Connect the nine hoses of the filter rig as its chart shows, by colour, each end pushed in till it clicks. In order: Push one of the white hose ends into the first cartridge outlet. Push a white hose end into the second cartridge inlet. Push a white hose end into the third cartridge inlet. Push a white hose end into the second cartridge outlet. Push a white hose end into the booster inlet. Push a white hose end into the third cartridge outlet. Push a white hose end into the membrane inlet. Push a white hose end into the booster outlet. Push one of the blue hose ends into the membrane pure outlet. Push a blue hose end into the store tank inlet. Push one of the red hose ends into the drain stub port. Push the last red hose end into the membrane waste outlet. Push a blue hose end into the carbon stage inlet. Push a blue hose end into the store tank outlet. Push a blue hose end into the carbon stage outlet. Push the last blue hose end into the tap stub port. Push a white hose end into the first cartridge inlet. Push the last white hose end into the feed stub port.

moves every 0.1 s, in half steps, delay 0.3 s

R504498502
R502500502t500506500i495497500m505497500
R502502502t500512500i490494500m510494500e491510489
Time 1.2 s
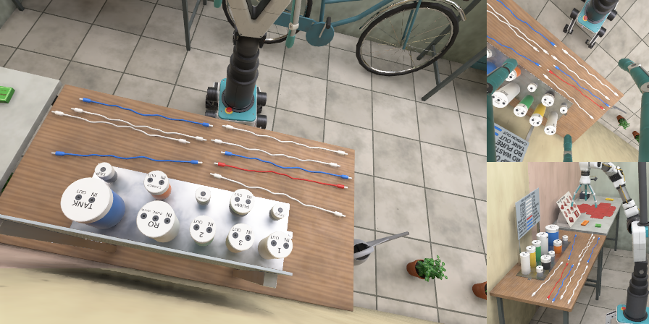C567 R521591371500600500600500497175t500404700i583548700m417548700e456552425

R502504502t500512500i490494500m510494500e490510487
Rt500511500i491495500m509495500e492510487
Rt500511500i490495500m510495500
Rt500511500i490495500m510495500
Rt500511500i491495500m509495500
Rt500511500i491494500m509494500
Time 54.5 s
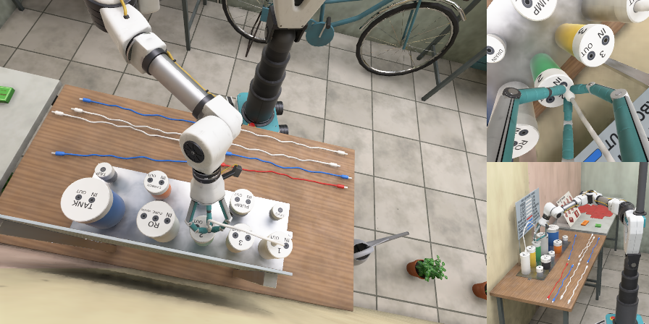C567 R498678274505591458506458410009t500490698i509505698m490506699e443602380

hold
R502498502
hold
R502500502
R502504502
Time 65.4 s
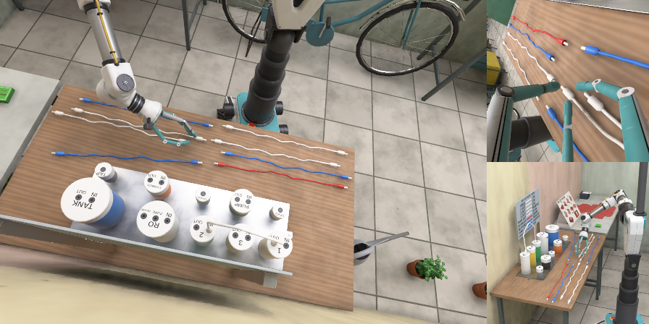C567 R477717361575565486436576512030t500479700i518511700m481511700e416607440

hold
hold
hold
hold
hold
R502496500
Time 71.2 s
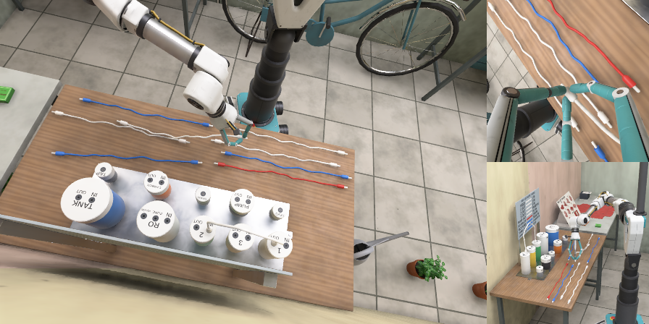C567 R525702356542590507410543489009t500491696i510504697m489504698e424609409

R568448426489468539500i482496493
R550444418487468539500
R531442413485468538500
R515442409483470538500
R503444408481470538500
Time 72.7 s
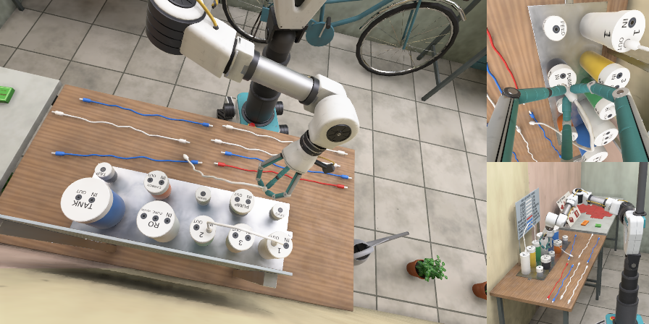C567 R536674299467591475436459435009t500490697i510505697m489504698e479590357

R475494410482484514500e509512493
R475508428m519499493e507516493
R479520445493494505500m520498493
R480530463
R485528476
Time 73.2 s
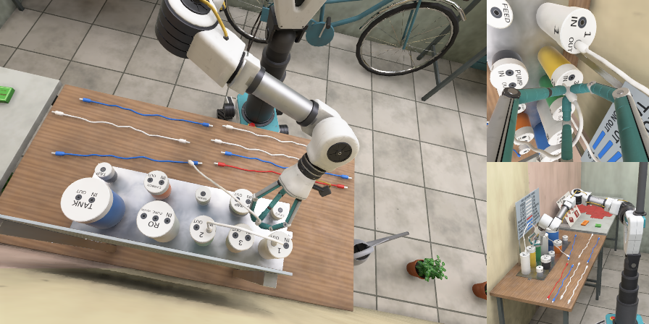C567 R530671276460581457453442434009t500490697i510505697m489504698e484590356

R491518489m521498492
Rt500501500m520498493
Rt500509497i484492494m517492494
hold
hold
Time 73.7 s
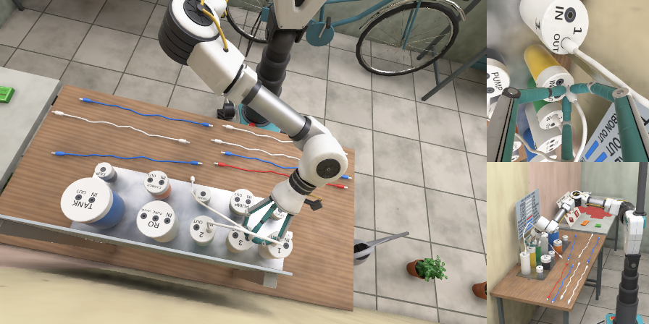C567 R526676269460580455455440434009t500490697i510505697m489504697e485594355

Rt500508497i483492494m518493493
hold
hold
Rm519494493
R502496502502500502500
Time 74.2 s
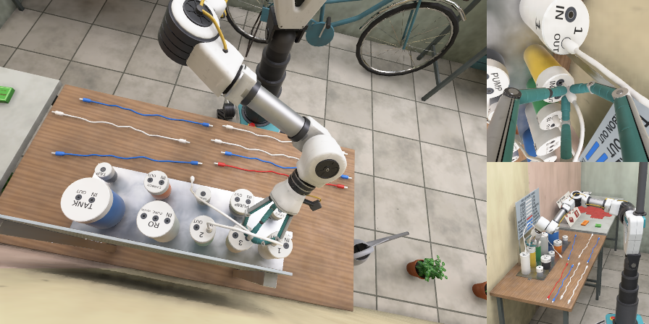C567 R526677269460580455455440434008t500492697i510504697m488502698e485594355

R504498502507500509500t500508497
R505500505510500513500
R505500505508500513500
hold
hold
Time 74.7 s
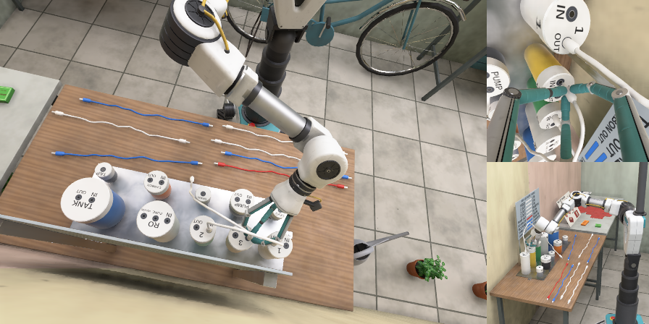C567 R526677269458580456456440433008t500492696i510505698m488502698e486594355

hold
hold
hold
hold
R502500500502500502500
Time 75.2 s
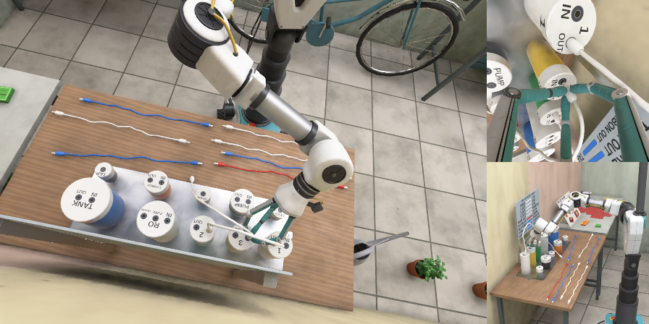C567 R526677269455579459459440431008t500492696i510505698m488502698e490594354

R500502500501500504500
R500506500
R500508502
R500508502500500502500
R502506502
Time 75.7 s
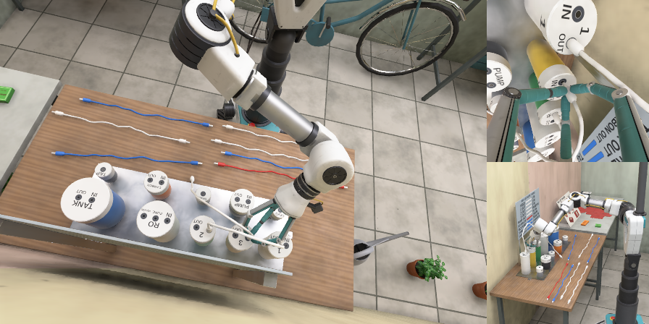C567 R526678269454579459460440431008t500492696i510505698m488502698e490594353

R502504502
hold
hold
hold
R502498502
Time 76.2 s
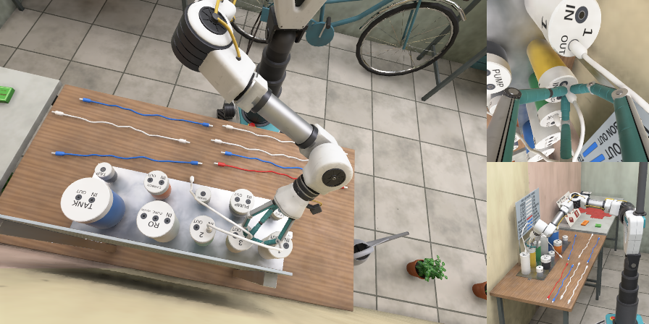C567 R526679269453578459460440431007t500493696i510505698m488502698e491595353

hold
R502500502t500510497i481489492m521492492
R502504502i480489492m522492492
R502508502m522492491
R502512502t500510497m523492491
R502514502t500510496i480488491
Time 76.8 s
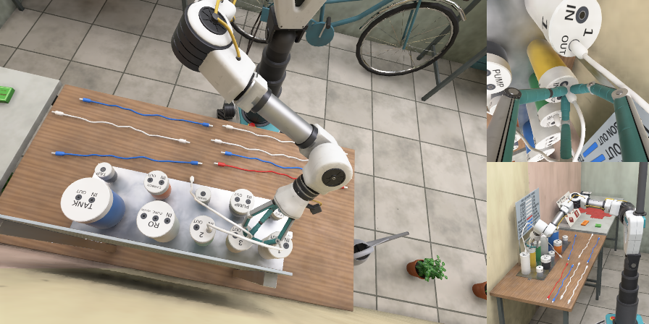C567 R526679269453578459460440431007t500493696i510505698m488502698e491596353

R502514502
R500514502
hold
R500502502
R500496500e502494500
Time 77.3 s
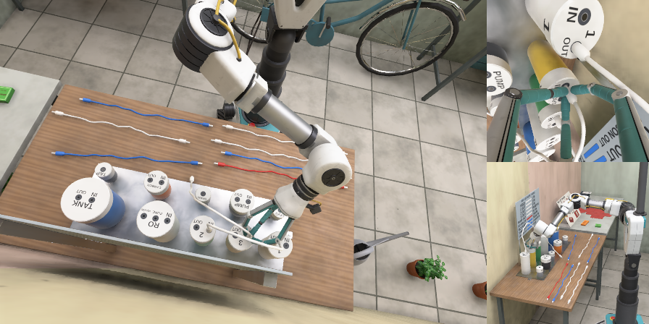C567 R526681269453578459460440431006t500494696i509507698m488502698e491597353

R500494500t500507498i483488493m521493492
Rt500500501i492494497m511498497
Rt500491503i503500500m500505500
Rt500489503i506503501m497507501
Rt500488503i507503501m496508501
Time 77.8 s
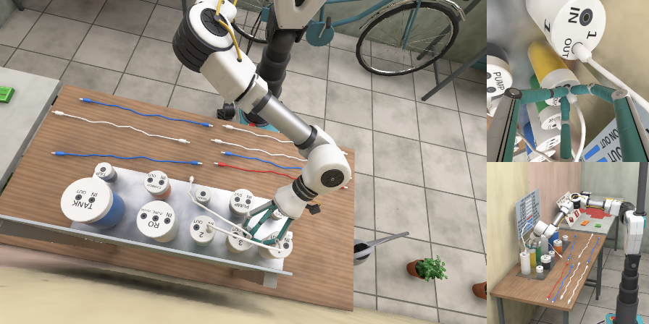C567 R526681269453578459460440431006t500494696i509507698m488502698e492596353

Rt500494501i506503501m497507501
Ri504502501
Rt500495501m500501500
R502494502503502494500t500495502m500499500
R498486500506504483500t500494502m500498500
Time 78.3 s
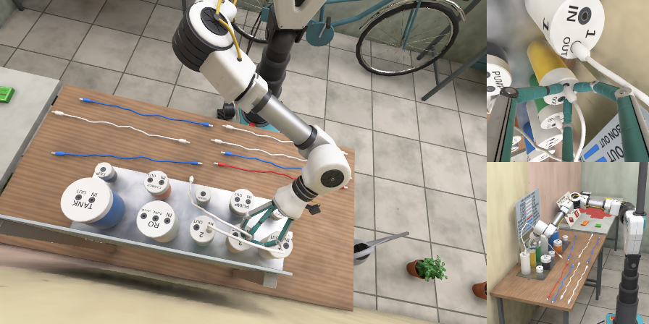C567 R526681269453578459460440431022t500485699i516509699m484509700e492596353

R495478495511508473500
R493474493512510465500t500495501i499500500
R493472493513512463500t500499500
R491472493513514463500t500503499i498499500
R493476495510512471500
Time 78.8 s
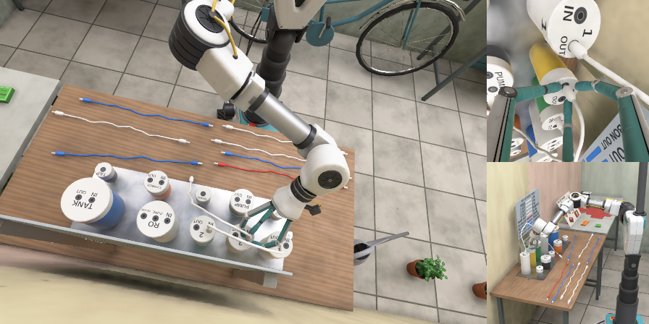C567 R526680269458582462455445430026t500480700i517510700m484509700e489595354

R496484500506508481500
Rt500501500
hold
Rt500505500i495497500m505498500
Rt500505500
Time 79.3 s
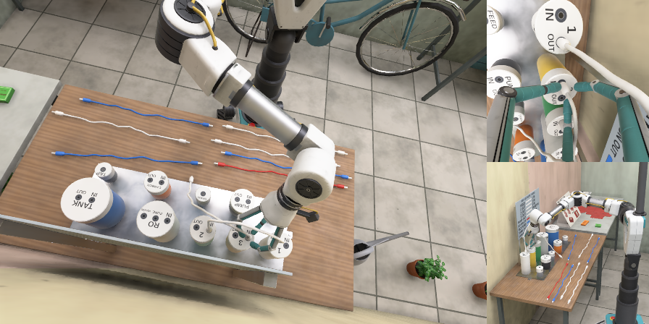C567 R525676268475593472439462430024t500481700i516509700m484509700e482594356

Rt500505500i495497500m505497500
Rt500505500i495497500m505497500
Rt500505500i495497500m505497500
Rt500501500i495497500m505497500
Ri495497499m500499499
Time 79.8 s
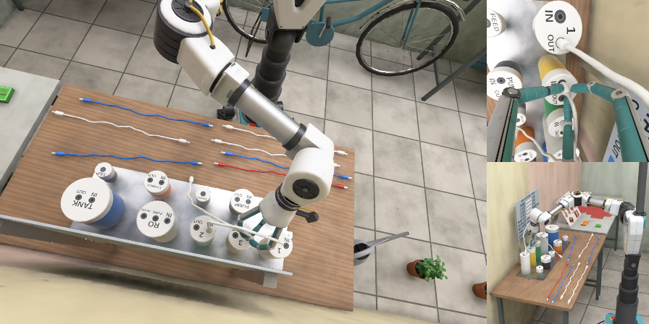C567 R525676268476593473438464431013t500487700i511506700m489507700e482594356

Rt500506498i494497497m506496497
Rt500510496i490494495m511493495
R502498502t500510497i491495496
R502502502
R502508502
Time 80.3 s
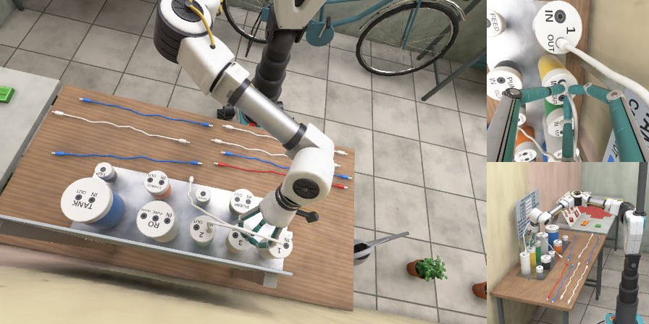C567 R525676268476593473438464431008t500488700i506503700m490505700e482594356

R501516504
R501522504e504510497
R501528506e502510498
R501532504
R500534504m511492496
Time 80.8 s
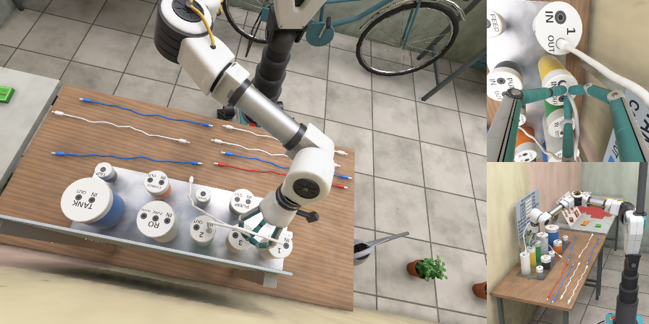C567 R526676268476593472438463431005t500492699i506504700m491506700e482595356

R500536504
R498536504
hold
hold
R498528504504500500500
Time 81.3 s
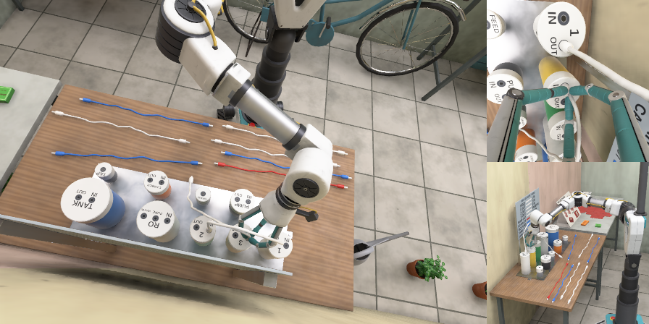C567 R526678268476593472438463431006t500493698i506506699m491508700e482595355

R498516502
R500496502
R502486500t500503499i493493497m509491497
R502486502t500496500i500498498m502496498
Rt500489501i509503500m494501500
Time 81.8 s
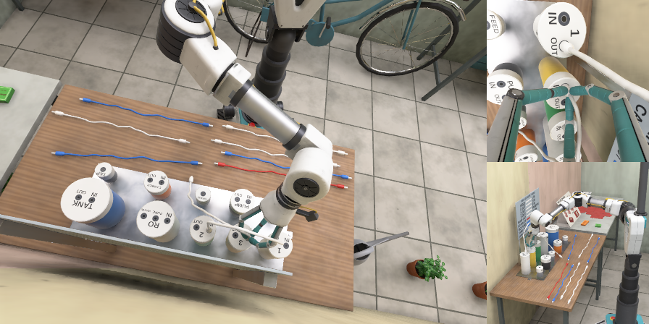C567 R526678268476593472438463431006t500494698i506506699m491509699e483596355

Rt500488501i511506501m492504500
R503492504t500490501i511506501m491504500
Rt500496500i505503500m495503500
Rt500499500m499501500
hold
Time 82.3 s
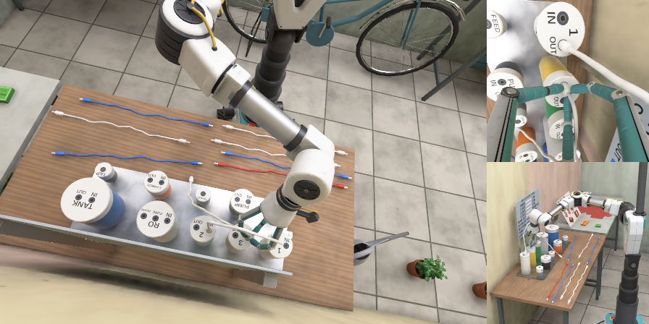C567 R526677268476593473438464430019t500483699i513507699m486508700e482595355

hold
hold
R508490513t500499500i501501500m499500500
R513482526
R521470543
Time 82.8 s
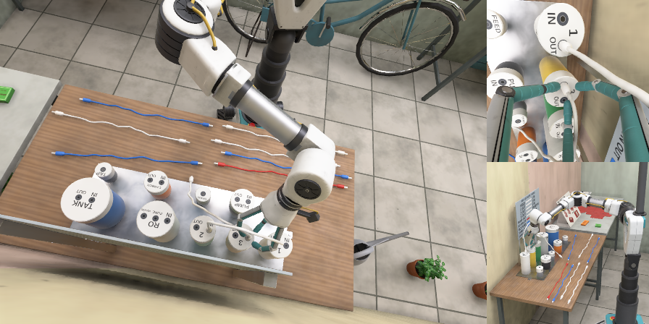C567 R526677268476593473438464431029t500479699i518510699m482511700e482595355

R523464557500498500500
R521464575502492496500
R511468590507484493500e442472527
R486482601511474489500
R461500608514466486500
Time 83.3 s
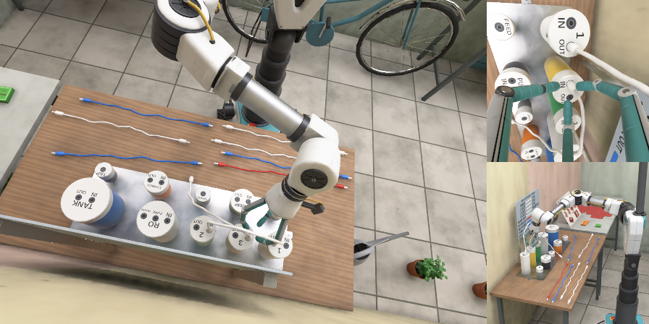C567 R529673273476593473438464430030t500478699i519511699m481511700e480592357

R441520604518460484500
R430532596520456484500
R427538586520456484500e394526574
R426540578522456487500
R427540572522456487500
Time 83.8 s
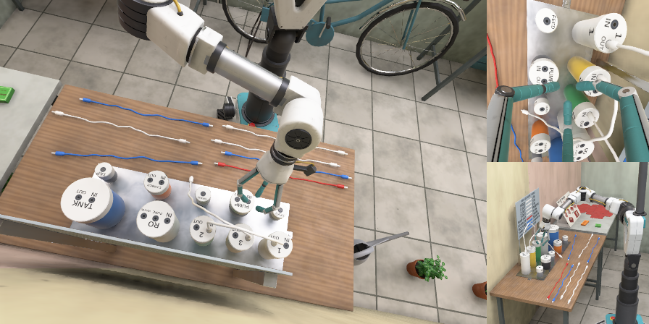C567 R526671293488596475450473418031t500478699i519511699m481511700e462590366

R425544567524456489500
R422546561526456489500
R419550554525456491500
R416558548525456491500
R413566540525456493500
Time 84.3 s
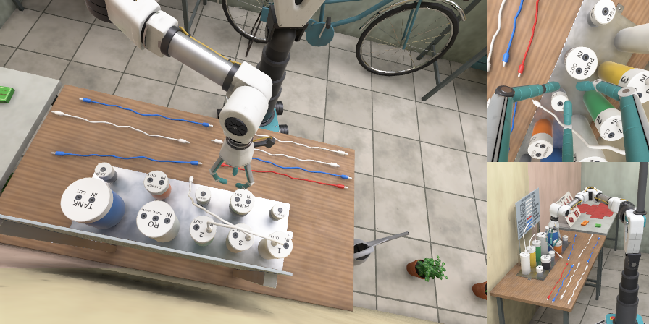C567 R513679308502599487473488404031t500478699i519511699m481511700e443595380

R412576531525458495500
R416584526523460497500
R429586518518468498500e507524489
R444582511514476500500
R463570504508486501500
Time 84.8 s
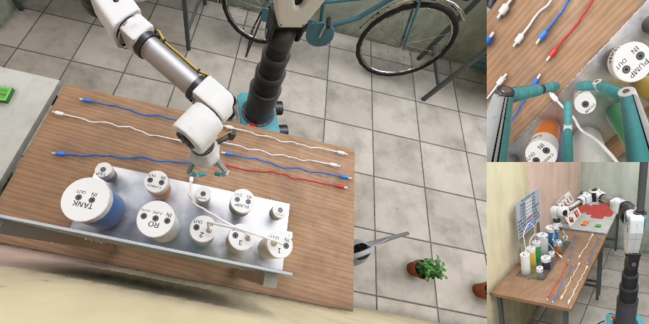C567 R494693320510599508507507401031t500478699i519511699m481511700e436601388

R478556499
R490536501
hold
hold
hold
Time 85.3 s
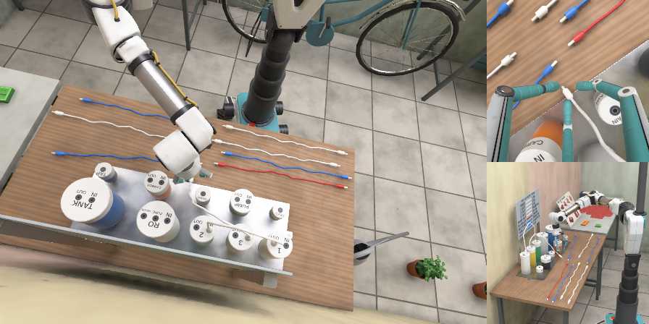C567 R483709323509598520523517404031t500478699i519511699m481511700e438605386

R502498502
hold
R498504504
R490514503500504500500
R485526504502506502500
R484534502504510502500
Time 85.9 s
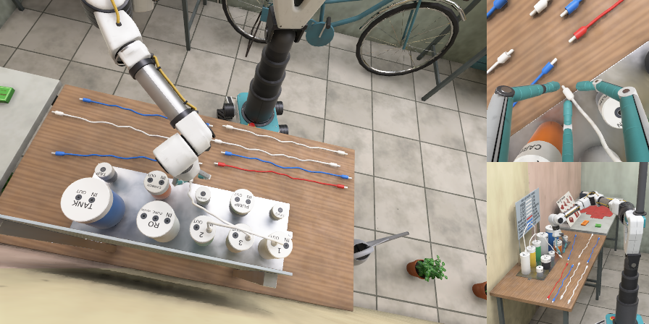C567 R482712322508598519523517404031t500478699i519511699m481511700e438606385

R490536501
R496532498502506500500
R500528498
R502522496500502500500
R504514499
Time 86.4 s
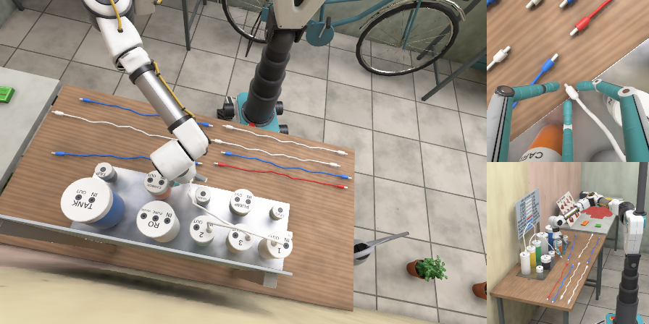C567 R480718322508597521518519404031t500478699i519511699m481511700e439608385

R504508500
hold
hold
hold
Rt500505500i496497500m505497500
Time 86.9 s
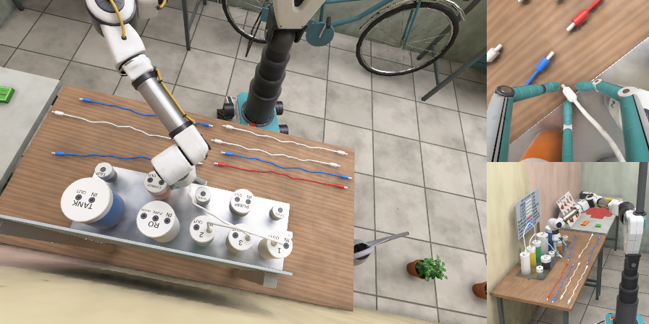C567 R480722322509597521517519403031t500478699i519511699m481511700e440611383

Rt500510500i491495500
Rt500505500
Rt500505500i496498500m505497500
Rt500503499i498499499m504498499
Rt500510497i491494496m512493496
Rt500515494i482490492m519489491
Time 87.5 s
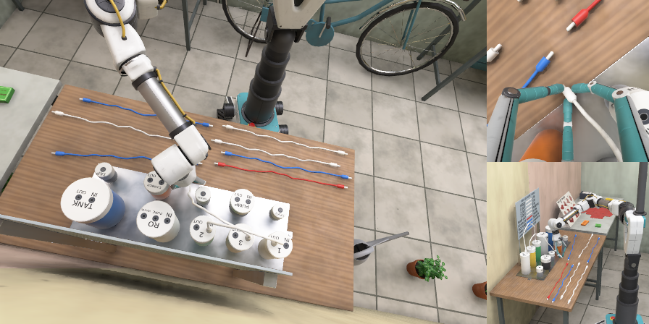C567 R480722322509597521517519403016t500486699i511507699m486508700e440611383

Ri482490492m519489491
R502494502t500510496i486493494m515491493
R502490502t500509497i486494495m514491494
R502484502
R502476502i485495495
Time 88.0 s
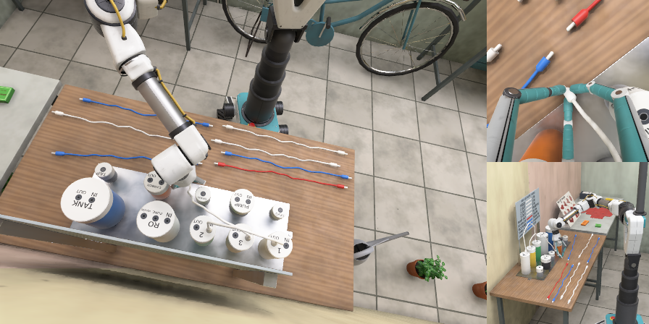C567 R480722322509597521517519403010t500490698i510505698m490507699e440611383

R502470502
R502462502e496486503
R502466502e495484505
R502474502
hold
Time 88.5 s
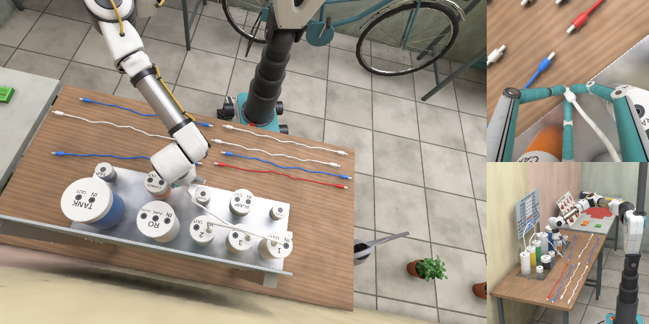C567 R480719322509597521517519403010t500490698i510505698m489507699e439610384

hold
Ri485496494m514490494
hold
R502494502
R502474502496496500500
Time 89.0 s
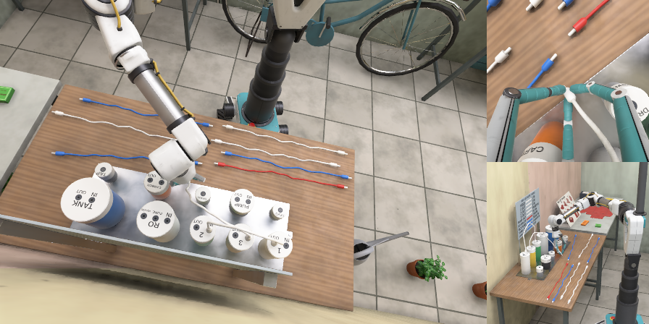C567 R480715322509597521517519403010t500490698i509505698m489507699e439607384

R502448500492492499500
R503422490486482500500
R505408478480474500500
R504408464474466499500i486496495m516492493
R503414456472464497500e483474524
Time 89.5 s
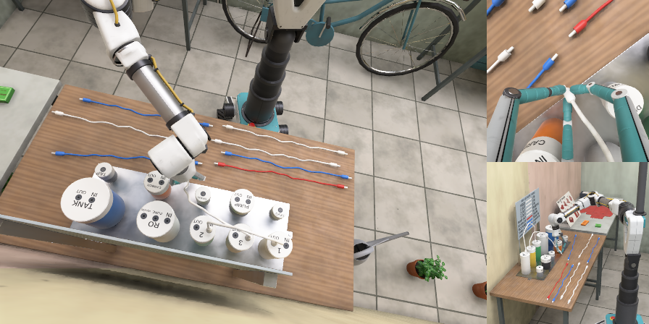C567 R480712321509598520519518403010t500490698i509505698m488506699e438606386

R502422452470462494500
R500428450471462492500
R498432449471462490500
R498434449471464488500
R496434447471464486500
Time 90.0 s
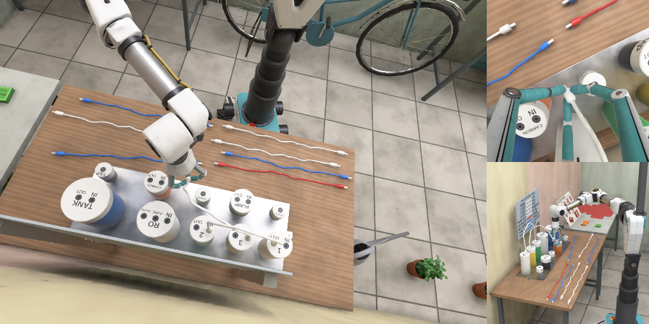C567 R480695313508600504540501408010t500490698i508506698m488507699e434601390

R499436445472464484500
R499438439472462484500
R502442432472464482500
R507448424474464483500
R514458419478466481500e524496465
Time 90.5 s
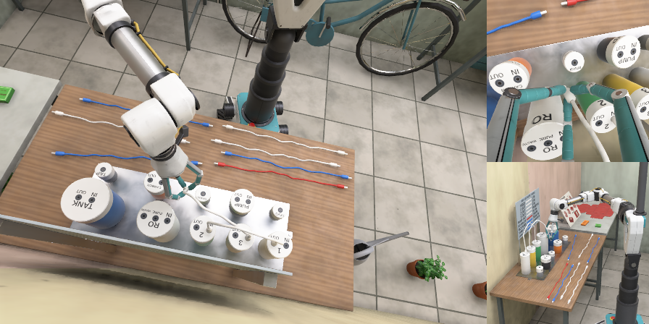C567 R480681300519597486563477426010t500490698i508506698m488507699e431600394

R522472418482472484500e534496454
R525488425485480488500
R529506441491488493500
R529522459i486497495m517492493
R525528477
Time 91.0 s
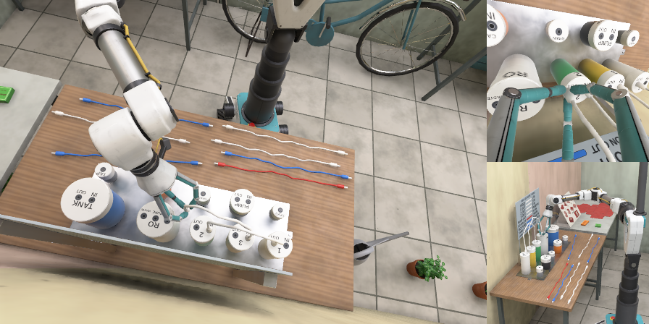C567 R483672283535591478574459447010t500490698i508506698m488507699e434599390

R520526486
R513516496
hold
R504500502
hold
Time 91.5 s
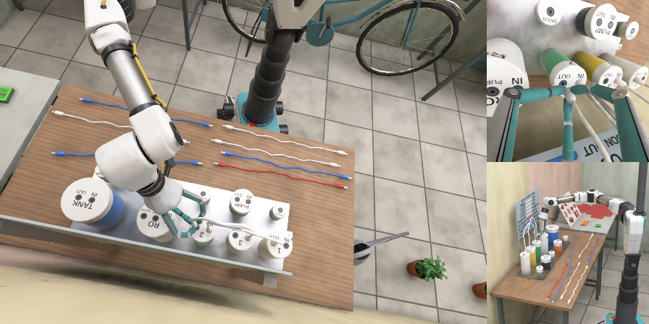C567 R488677275538590477575456451010t500490698i508506698m488507699e440601383

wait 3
Rt500507498m518492493
hold
R501496504
hold
hold
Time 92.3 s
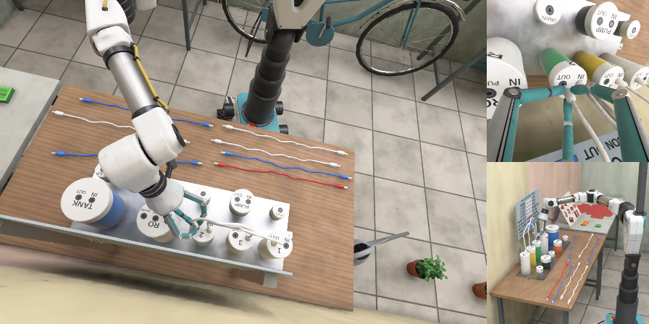C567 R488677275538590476575456451010t500490698i508506698m488507699e440601382

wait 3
R504498502500500504500
R506500501499500508500
R506502501
R506504503499500506500
R503506504
R503506504
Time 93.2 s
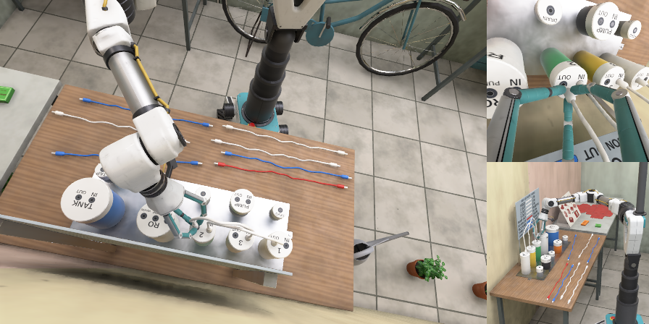C567 R488678275536590476576457451010t500490698i509506698m489507699e441601382

R502506502
R502504502
R502502502
hold
hold
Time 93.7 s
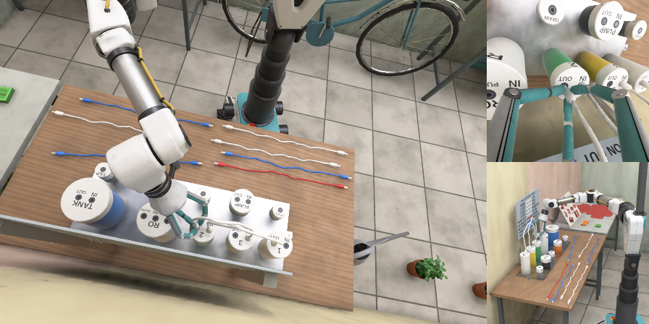C567 R489679275534591476577458451010t500490698i509506698m489507699e441601382

hold
Ri485497495m519491492
R502500502
hold
hold
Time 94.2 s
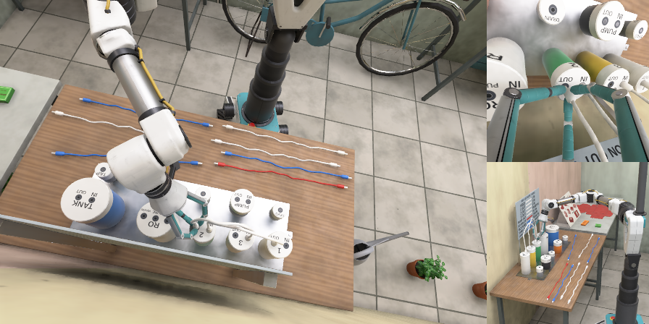C567 R489680275534591476577458451010t500490698i509506698m489507699e441601382

Rt500508498i484496495m520491492
Rt500510497i482495494m522490491
Rt500512495i479494492m524489489
Rt500512495i478493491m525488489
R504500502
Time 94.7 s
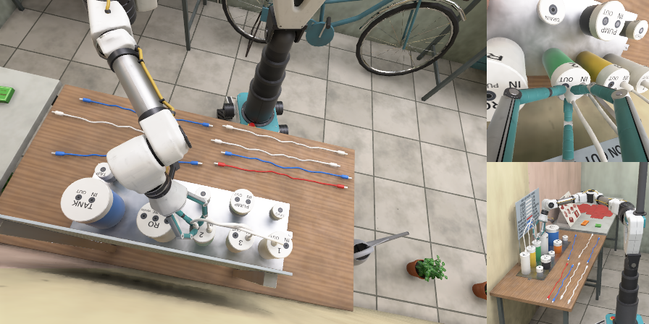C567 R488680275534591476577458451010t500490698i509506698m489507699e441602382

R502504502t500505499i485496495m517492493
R501508504t500507498i482495494m519490492
R500512504t500509497i480494492m523488490
R501514504t500511496i478493491m525487488
R501516504
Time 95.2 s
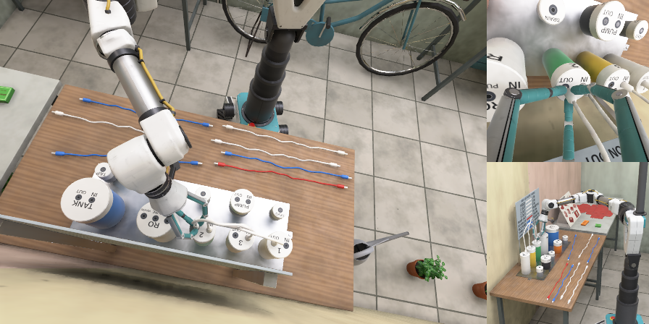C567 R489680275534591476577458451010t500491698i509507698m489508699e441602382

Rm524488489
R502508502
R502504502
R504498500
R504496500t500505498i489496496m512494495
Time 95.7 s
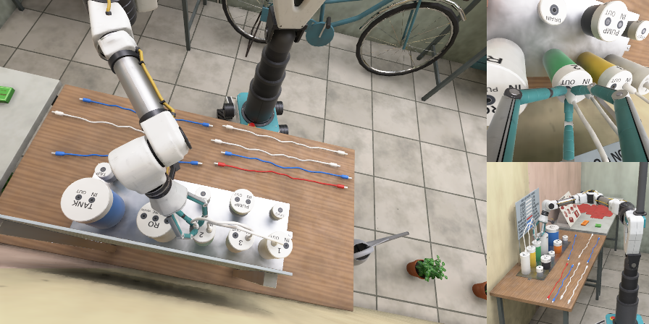C567 R488682275534591476577458451009t500492697i508507698m489508699e441602382

Rt500501500i500500501m501500500
R504496502t500499500i501501500m499501500
Rt500498500i501501500m499501500
Rt500498500i501501500m499501500
Rt500498500i502501500m499501500
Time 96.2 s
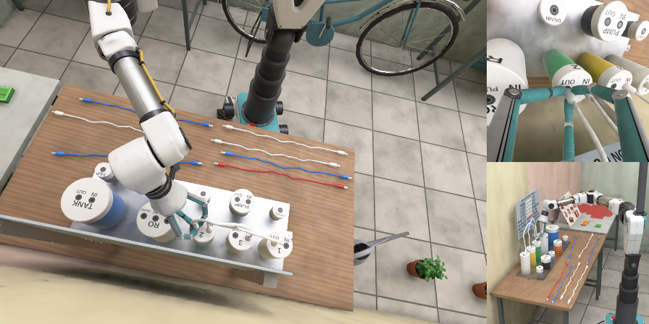C567 R488682275534591476577458451012t500491698i509508699m487509699e441602382

hold
Rt500499500
R502490500502498502500m501499500
R504480499503498504500
R506472497505496505500t500498500i501500500m500499500
